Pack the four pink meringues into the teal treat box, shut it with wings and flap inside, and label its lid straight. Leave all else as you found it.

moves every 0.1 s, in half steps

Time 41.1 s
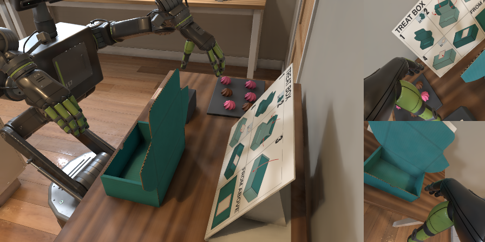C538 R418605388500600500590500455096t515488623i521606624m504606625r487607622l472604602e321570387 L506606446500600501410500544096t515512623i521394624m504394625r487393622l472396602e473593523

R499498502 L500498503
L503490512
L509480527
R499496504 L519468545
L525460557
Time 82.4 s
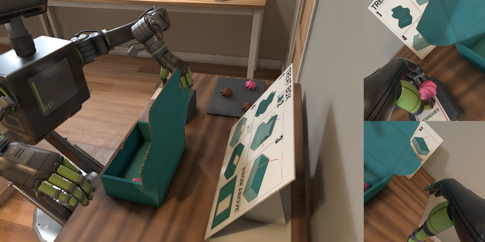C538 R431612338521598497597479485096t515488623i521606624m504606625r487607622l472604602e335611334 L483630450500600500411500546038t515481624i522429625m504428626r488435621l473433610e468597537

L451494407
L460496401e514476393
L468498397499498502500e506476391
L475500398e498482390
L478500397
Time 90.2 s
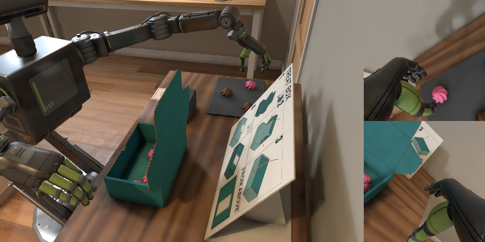C538 R431612338521598497597479485096t515488623i521606624m504606625r487607622l472604602e335611334 L560637500499600500402499520060t515491624i521416626m504416625r488416621l473413609e468604537

L505496504501498498500
hold
hold
hold
L500498500
L497510498
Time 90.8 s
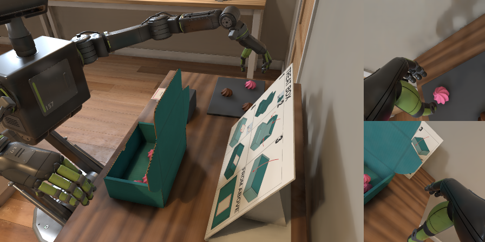C538 R431612338521598497597479485096t515488623i521606624m504606625r487607622l472604602e335611334 L560637500500600500402500519060t515491624i521416626m504416625r488416621l473413609e469604537

L494530495500496500500
L492544497500494500500
L494548498
L497546500t500494500i500504500m500505500r500505500l500506500
L498540499
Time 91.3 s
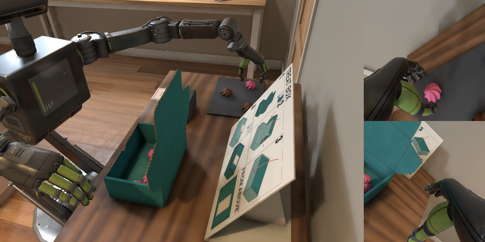C538 R431612338521598497597479485096t515488623i521606624m504606625r487607622l472604602e335611334 L559648499500600500401500517059t515490624i521417626m504416625r488416621l473415609e468609539

L497528500t500494500i500505500r500505500l500505500
Lt500496500i500505500m500504500r500505500l500506500
Lt500496500i500505500m500504500r500505500l500506500
Li500505500m500504500r500505500l500506500
Lt500496500i500505500m500504500r500505500l500505500
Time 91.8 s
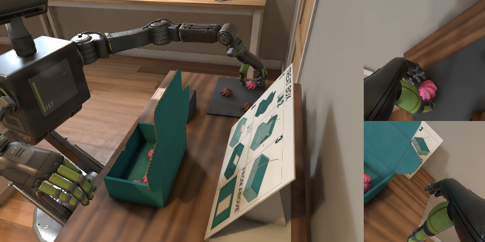C538 R431612338521598497597479485096t515488623i521606624m504606625r487607622l472604602e335611334 L559652499500600500401500517043t515482624i521424626m504424625r488425621l473425609e468610540

Lt500496500i500506500m500504500r500505500l500505500
Lt500496500i500506500m500504500r500504500l500505500
Lt500501500i500500499m500504500r500504500l500505500
Lt500496499i500502499m499500500l500501500
L500484500t501493499i500503499
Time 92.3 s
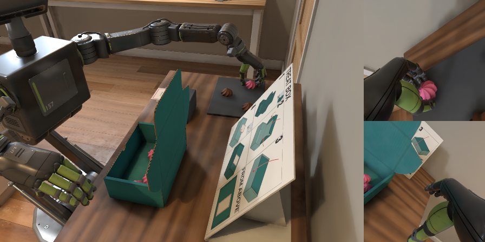C538 R431612338521598497597479485096t515488623i521606624m504606625r487607622l472604602e335611334 L559652499500600500401500517040t515482624i521428625m504428625r488431621l472432609e468610540

L500460500m500499500e498478496
L492436497i500504500m500501500r500501500
L481422488498502499500
L461430475500508500500t500495499i500505499
L439452461500512500500
